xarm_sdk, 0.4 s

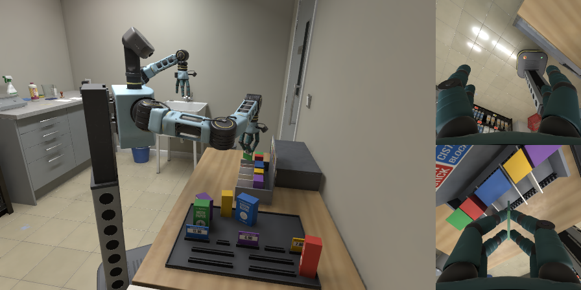R 520 -226 1039, -1 0 -100, -95 -30 1, 0, tips 19 -7 131, 19 8 131, -19 8 131, -19 -7 130. L 381 360 1220, 0 0 -100, 0 -100 0, 112, tips 19 66 131, 19 -66 131, -19 -66 131, -19 66 131. Base. Camera -73 -1109 1431, 41 85 -34, 90 -42 4
right.set_servo_cartesian([520.4, -225.8, 1039.1, 179.4, 0.0, -72.2])
right.set_gripper_position(0)
right.move_thumb(18.6, -6.8, 130.9)
right.move_index(18.6, 8.3, 130.9)
right.move_middle(-18.6, 7.8, 130.6)
right.move_ring(-18.6, -7.4, 130.4)
left.set_servo_cartesian([381.1, 359.7, 1220.5, -179.9, 0.1, 0.0])
left.set_gripper_position(850)
left.move_thumb(18.6, 66.1, 131.0)
left.move_index(18.6, -66.1, 131.1)
left.move_middle(-18.6, -66.1, 131.0)
left.move_ring(-18.6, 66.1, 131.0)
base.move(0.0, 0.0, 0.0)

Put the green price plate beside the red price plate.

right.set_servo_cartesian([572.7, -132.0, 1004.9, 179.8, -0.2, -81.7])
right.move_thumb(18.6, 1.3, 127.6)
right.move_index(18.6, -4.8, 124.3)
right.move_middle(-18.6, -4.6, 124.4)
right.move_ring(-18.6, 4.7, 124.2)
left.set_servo_cartesian([381.1, 361.1, 1220.0, -180.0, 0.1, 0.0])
base.move(0.1, 0.1, 0.0)
